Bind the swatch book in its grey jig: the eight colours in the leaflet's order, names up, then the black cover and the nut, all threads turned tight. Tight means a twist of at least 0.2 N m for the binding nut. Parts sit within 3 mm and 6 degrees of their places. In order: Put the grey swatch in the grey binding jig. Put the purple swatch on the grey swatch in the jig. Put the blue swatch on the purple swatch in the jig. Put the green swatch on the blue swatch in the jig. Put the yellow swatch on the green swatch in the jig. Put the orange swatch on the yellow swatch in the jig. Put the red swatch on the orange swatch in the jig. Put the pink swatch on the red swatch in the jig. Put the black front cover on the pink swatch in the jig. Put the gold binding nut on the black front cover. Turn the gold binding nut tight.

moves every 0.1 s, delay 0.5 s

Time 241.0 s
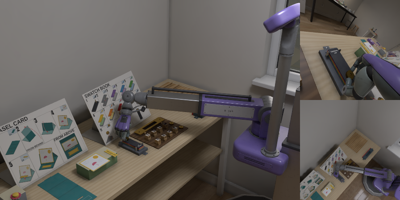C527 R467779686500600499475499403007t517530604i518566605m507537586r491531578l482532570e496730711

Rm500498496r500499496l502499496
Rt500505499m500498496r500499496l502500496
Rm500498496r500499496l501500496
Rt500505498m500499496r500499496l501499496
Rm500499496r500499496l501499496
Rm500499496r500499496l501500496
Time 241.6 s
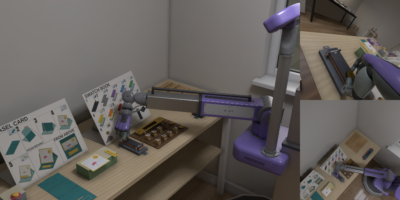C527 R467779686500600499475499403005t518530604i518566605m507535584r492531576l482531567e496730711

R501499500500501500500t500506497i501493497m500499496r500499496l500500498
R501500500500507500500t501512495i502488494m500500496r500500496l500501500
R502501500500515500500t502518491i504482490
R502501501500525501500m500500497r500500497l500500499
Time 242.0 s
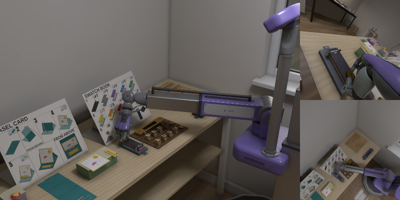C527 R467779686500600499475499403004t518531604i518566605m507533579r492529571l484531562e496730711

R502501501500532501500t504519491m500500497r500500496l500500499
R502500501500536501500
R502500501500538500500
R502501501500538500500
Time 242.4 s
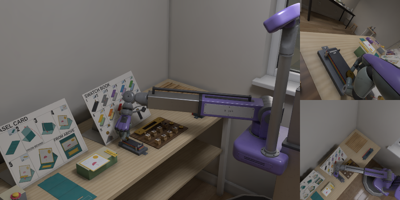C527 R467779686500600499468500405003t517531603i518565605m507533574r492529568l484531559e496730711

R502501500500538501500
R502501500500538501500
R502501500500538501500
R501501500500538501500
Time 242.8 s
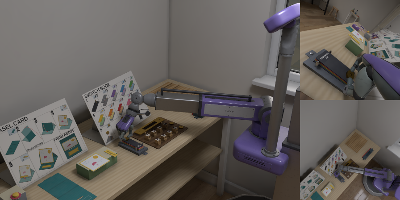C527 R467779686500600500431500428002t515531604i518564604m507533571r492529565l483531557e507730707

R501501500501538501500
R502501500501538501500
R502501500501538501500
R501501499500539501500
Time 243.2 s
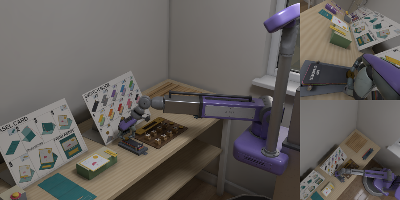C527 R468779686501600500404500472002t515532604i518564604m507533571r492529565l483531557e518730698

R501501499501538501500
R501501500501539501500t508519490m500500499r500500498l501500500
R501501500501538500500
R501501500501538500500
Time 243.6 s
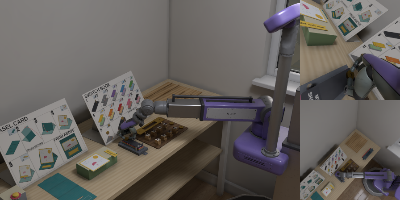C527 R468779686500600500403500524002t514532604i519564604m507533571r492529565l483531557e521730686

R501501500501537500500
R502501500501532500500
R502501501501524500500t509519489i502484492
R503501501500514500500
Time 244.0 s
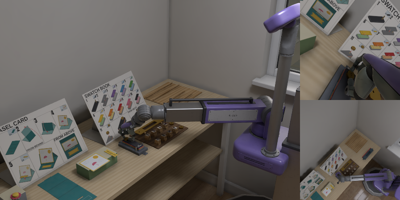C527 R468779686500600500423500564002t512532604i519564604m507533570r492529565l483531557e517730674

hold
hold
hold
Rt504509496i501492496r500500499
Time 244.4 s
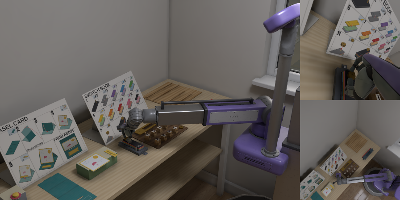C527 R468779685500600500466500594001t515532603i519564604m507533570r492529564l483531556e507730665

Rt500499500i500499500r500500501
Ri500501500r499500500
Rr500500499
Rt499498500i499501500r500500499
Rt499498501i499501501
Rt499494502i499505501m500500501r500500501l500500501
Rt499492502i498506501m500501508r500500504l499500502
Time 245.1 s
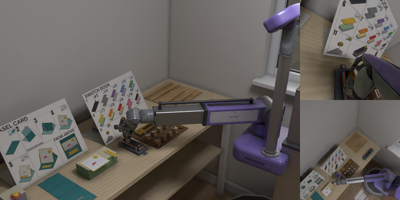C527 R468779685500600500473500596001t516532603i520564604m507533570r492529565l484531556e504730664

Rt501494501i498507501m500502509r499502509l499500508
Rt501498500i497506501m500502509l500500510
Rt502499500m499502508r499502507l500501509
R501498501i500499500m499502507r500501503l500501503
Rr500501503l500501503
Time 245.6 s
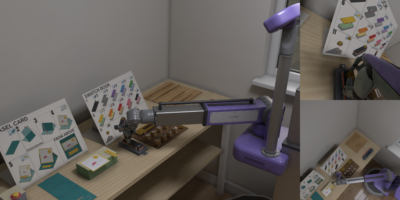C527 R468780685500600500474500596006t516529604i519567604m507533570r493528565l483531557e504730664

Rt501500500i500497500
R500498500m500500502l500501502
Rt500501500l500501502
hold
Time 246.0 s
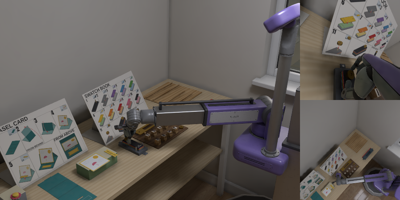C527 R468780685500600500474500596016t516524604i517574606m507535581r492530575l483531566e504730664

hold
R502498501500491500500l500500501
R502497501500481500500
R502497501500469500500
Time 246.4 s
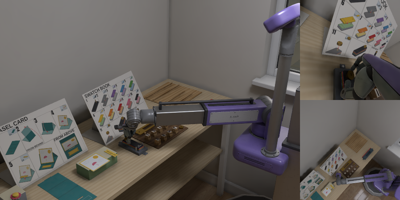C527 R468779685500600500474500596015t518523604i517572606m506536586r492532578l482532569e504730664

R501497501500461500500
R501498502500456501500
R501499502500455501500
R501500502499455501500
R500500502499456501500
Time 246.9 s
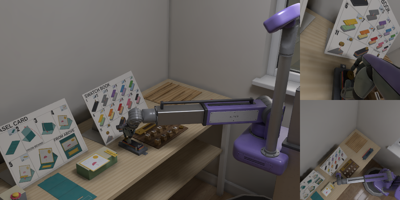C527 R468779685500600500462500592014t517524604i517572606m506536587r492532579l482532570e507730665

R500500502499463501500
R500500501499473501500
R501500501499485500500
Rt500502500i500498500
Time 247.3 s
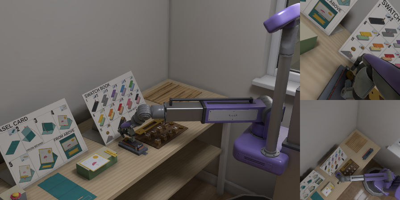C527 R468779686500600501417500556014t517524604i517572606m506536587r492532579l482532570e518730676

Rt500505500i501494499
hold
Ri500500499
Rt500502500
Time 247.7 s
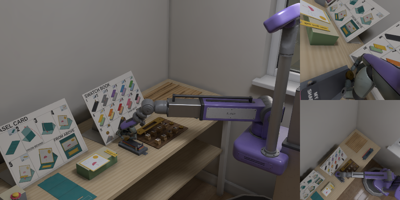C527 R468779686499600501400499508014t517524604i517572606m506536587r492532579l482532570e522730688

hold
Rt500499500
Rt500500499i500497500m500500499r500499498l500500499
Rt501503498i501494498m500498496r500499496l501499497
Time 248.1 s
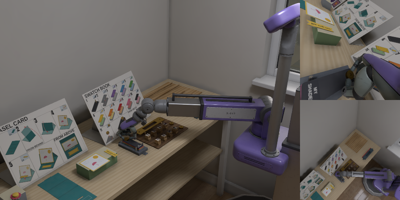C527 R468779686500600500400500503008t517528604i518567605m506536587r492532579l482532570e521730689

Rm500498496r500499496l502499496
Rt501504499i501495499m500498496r500499496l502499496
Rt500504499m500498496r500499496l501499496
Rm501498496r500499496l501499496
Ri500495498m501499496r500499496l501499496
Rt500505498m500499496r500499496l501500497
